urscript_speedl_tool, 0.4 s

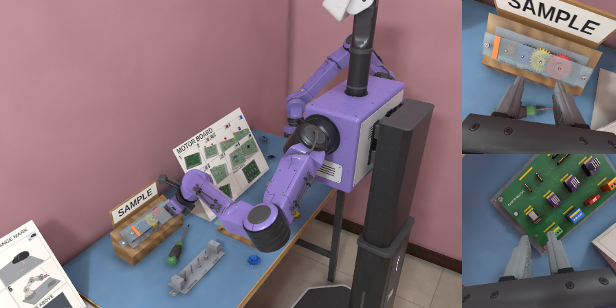R 245 907 1524, 3 98 -21, -92 -5 -39, 27. L -248 852 1060, -58 77 28, 44 0 90, 45. Base. Camera 987, -2 51 86, 100 4 0

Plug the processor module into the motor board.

speedl(in_tool([-0.062, 0.013, -0.020, -0.18, 0.08, 0.69]), a=5) # right
rq_move(182) # right
speedl(in_tool([0.000, 0.000, 0.000, 0.00, 0.00, 0.00]), a=5) # left
rq_move(133) # left
set_base([0.000, 0.000, 0.000])
